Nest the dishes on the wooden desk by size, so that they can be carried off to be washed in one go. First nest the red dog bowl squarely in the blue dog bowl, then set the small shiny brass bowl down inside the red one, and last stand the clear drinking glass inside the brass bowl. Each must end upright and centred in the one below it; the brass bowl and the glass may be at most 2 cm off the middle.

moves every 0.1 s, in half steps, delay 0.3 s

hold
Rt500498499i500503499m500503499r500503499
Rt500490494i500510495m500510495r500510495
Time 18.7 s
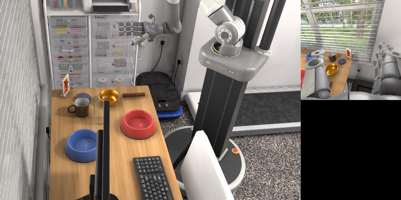C539 R490748695408507460461507592152t500408676i530590678m500590678r470590678e546650691

Rt500480487i500520488m500520488r500520488
Rt500474481i500524484m500524484r500524484
Rt500479484i500519487m500519487r500519487
Rt500487489i500512491m500512491r500512491
hold
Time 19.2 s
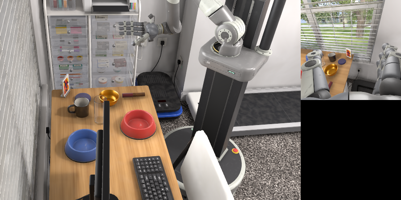C539 R490748695408507460461507592152t500397670i530603672m500603672r470603672e546650691

hold
R501502497t500502502i500500499m500500499r500500499
R504508482502498499500t500507506i500494503m500494503r500494503
R510518463503496496500
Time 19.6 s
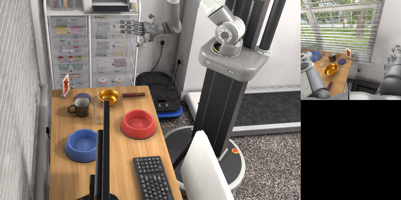C539 R490748695408507460461507592152t500381657i530618661m500618661r470618661e546650691

R517532442505494493500t500506505i500494503m500494503r500494503
R521542424507492492500i500499501m500499501r500499501
R521544415509488491500t500507504i500497502m500497502r500497502
R521546415511486490500t500503502i500499501m500499501r500499501
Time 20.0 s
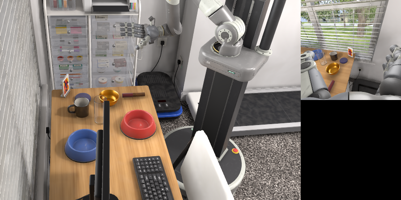C539 R491751689409509459459507591152t500386661i530613663m500613663r470613663e545651690

R523546414511486487500t500505503i500497502m500497502r500497502
R523546414511486487500t500497498i500499501m500499501r500499501
R522546412511486487500t500497499
R523546414512484485500t500497498
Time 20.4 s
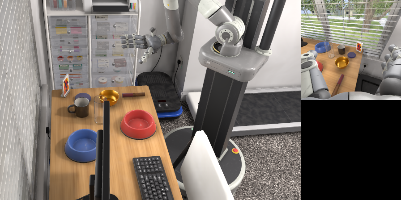C539 R496760673414517453453504588152t500391664i530611664m500611664r470611664e540653685

R523546414512484485500
R523544414513484486500
R520544413513484486500
R520546413513484486500
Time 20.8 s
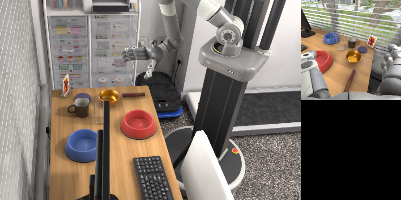C539 R502772652423532445442501582152t500389663i530610665m500610665r470610665e534655675

R522546412513486486500
R523544414513486486500
R523544414511486487500
R522546412511488487500
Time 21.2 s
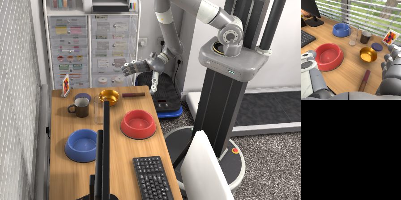C539 R507783632433544440433499574152t500389663i530610665m500610665r470610665e528658659

R523546414510490488500
R521542419509490491500
R516534435508492494500
R512524453504496495500
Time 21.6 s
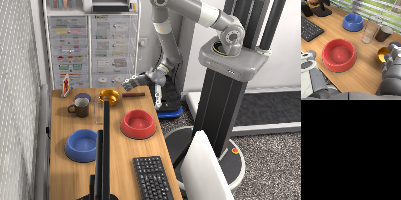C539 R512793613444555438426500567152t500388663i530610665m500610665r470610665e525661640

R506512477
R503502494502498499500
hold
hold
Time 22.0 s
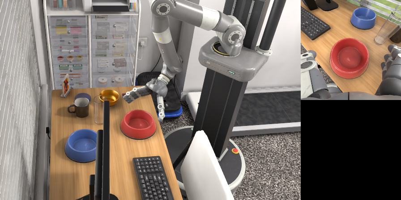C539 R516800600449560438423500564152t500388663i530610665m500610665r470610665e525665625

R492516493
R486534487500502500500
R485548485
R486550487500502500500
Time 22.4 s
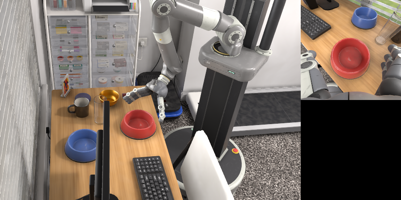C539 R516801600449560438423500563152t500388663i530610665m500610665r470610665e526665624

R491542491
R495530496500502500500e490530503
R499514498
R501504502
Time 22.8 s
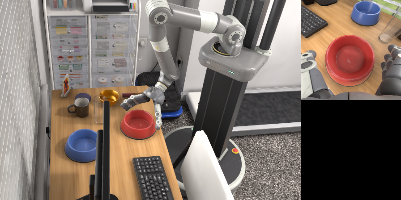C539 R512811596449560439423500564152t500388663i530610665m500610665r470610665e523674621

hold
hold
Rt500507506i500490507m500490507r500490507
Rt500511508i500487509m500487509r500487509
Rt500512509i500487509m500487509r500487509
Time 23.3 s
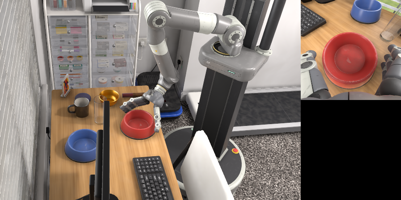C539 R512814596448560439424500565152t500388663i530610665m500610665r470610665e521678622

Rt500513509i500488508m500488508r500488508
Rt500512507i500488505m500488505r500488505
Rt500515504i500487503m500487503r500487503
Rt500511502i500488501m500488501r500499500
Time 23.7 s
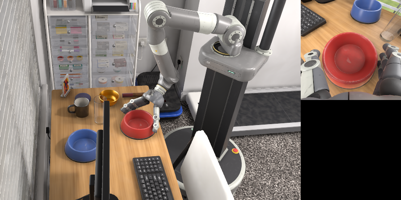C539 R512814596448560439424500565152t500397670i530598674m500598674r470598674e521678622

Rt500498499i500494500m500497500r500503499
Rt500489495i500495500m500500501
Rt500493497i500498501m500494502r500489504
Rt500507503i500493503m500488504r500482506
